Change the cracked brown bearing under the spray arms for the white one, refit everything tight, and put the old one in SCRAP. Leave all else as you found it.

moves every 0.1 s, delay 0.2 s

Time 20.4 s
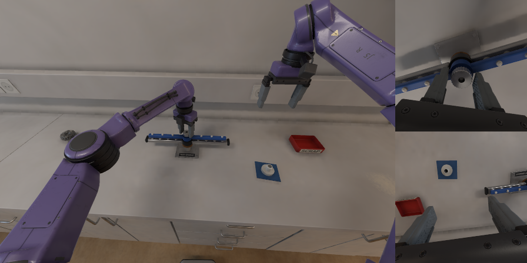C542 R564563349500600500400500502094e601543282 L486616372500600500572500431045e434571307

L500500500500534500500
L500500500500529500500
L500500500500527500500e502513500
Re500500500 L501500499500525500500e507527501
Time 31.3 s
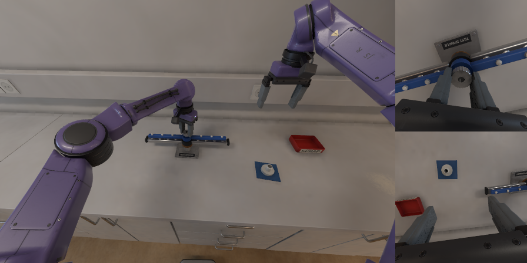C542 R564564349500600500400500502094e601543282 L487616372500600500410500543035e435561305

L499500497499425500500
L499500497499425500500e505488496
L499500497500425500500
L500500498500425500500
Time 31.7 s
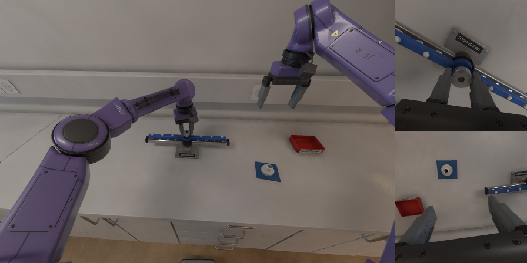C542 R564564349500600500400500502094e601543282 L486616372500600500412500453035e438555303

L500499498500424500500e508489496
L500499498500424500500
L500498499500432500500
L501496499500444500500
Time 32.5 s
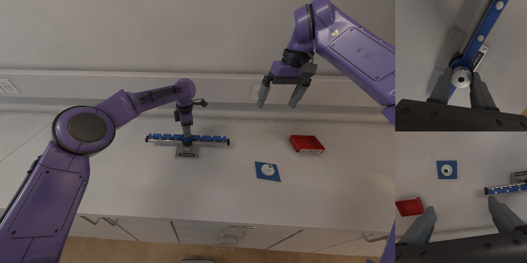C542 R564563349500600500400500502094e601543282 L487615372500600500533500406035e445547300

hold
hold
hold
hold
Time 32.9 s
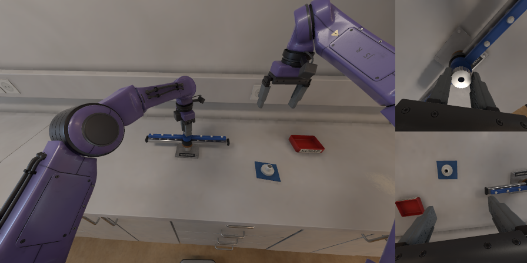C542 R564563349500600500400500502094e601543282 L486613372500600500547500412035e450544298

hold
L499490496500503500500
L497483490500507500500e499482490
L492485475500519500500
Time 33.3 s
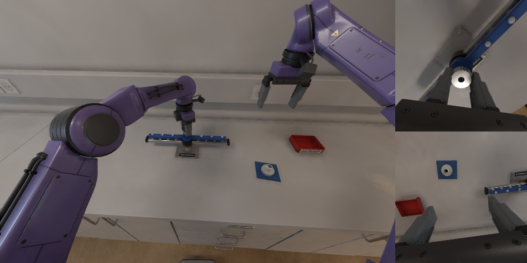C542 R564564349500600500400500502094e601543282 L487613372500600500547500412035e450544298

L486494458500532500500
L480504439500546500500
L477512427500555500500e449458466
L476522423499561500500e444470471
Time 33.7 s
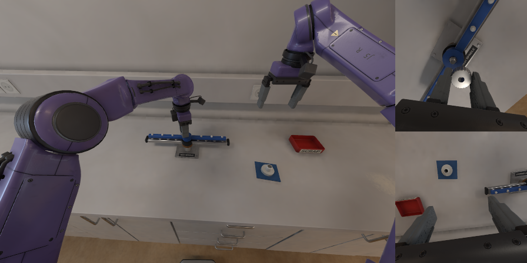C542 R564564349500600500400500502094e601543282 L484610364500600500526500403035e447536293

L478534426499563500500e445485480
L484551441499558500500e458502496
L489564458499550500500e472516511
L494566476499537500500e487524520
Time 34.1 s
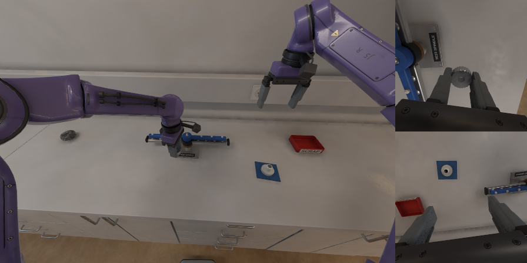C542 R564563349500600500400500502094e601543282 L476620339500600501455501411035e427524283

L498558489499526500500e497525522
L500544496500515500500
L500531498
L500517499
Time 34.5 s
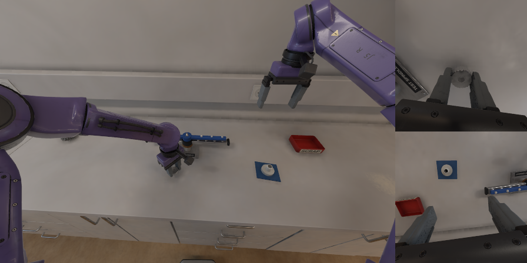C542 R564564349500600500400500502094e601543282 L474639333500600499427499431035e425532289

L500508499
hold
hold
hold
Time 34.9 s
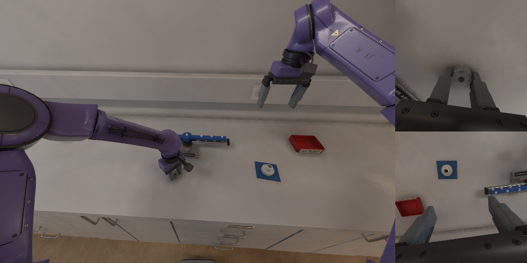C542 R564563349500600500400500502094e601543282 L474643333500600500426500433035e426533291

L500501500500500500517
hold
hold
hold
L500493499500499500500
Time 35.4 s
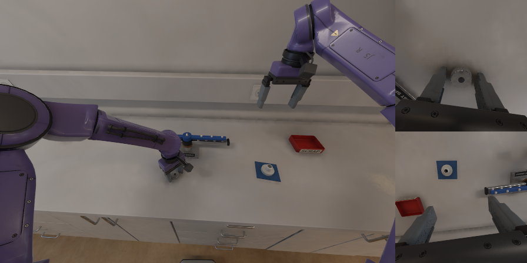C542 R564563349500600500400500502094e601543282 L474644333500600500426500433052e426534291

L500483499500497500500
L500466500500493500500e492485485
L500449500500490500500e490478478
L500435503500486500500e491475474
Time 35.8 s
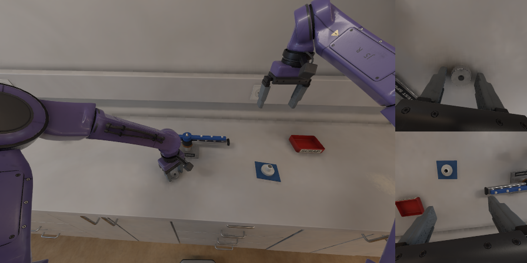C542 R564563349500600500400500502094e601543282 L474641332500600500427500432052e426532290

L502429508500483500500e496475473
L506434520499479500528
L512446536499475500500
L517462553499472500500
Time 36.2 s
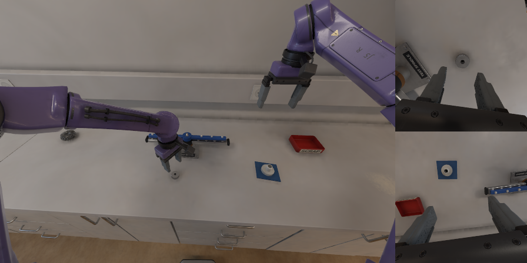C542 R564563349500600500400500502094e601543282 L475618335500600500441500420053e424524282

L521479566500471500500e542520528
L523490572500471500500e546533535
L523497572501472500500e547544538
L520506562501475500500
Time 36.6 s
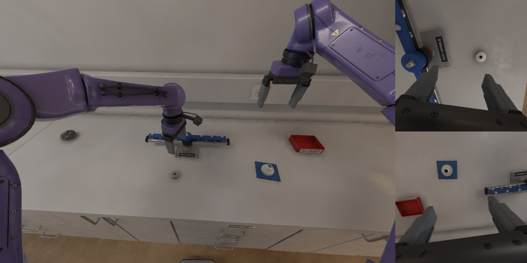C542 R564563349500600500400500502094e601543282 L479609350500600499464499407080e432525285

L515518547501481500500
L510533530501488500500
L505547515
L502551506
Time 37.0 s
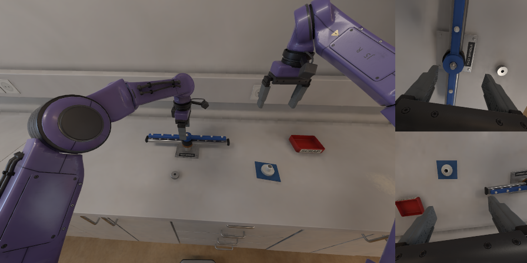C542 R564563349500600500400500502094e601543282 L486612370500600499491499400080e447542297

L500546502
L500534501
L500521500
L500510500501500500460
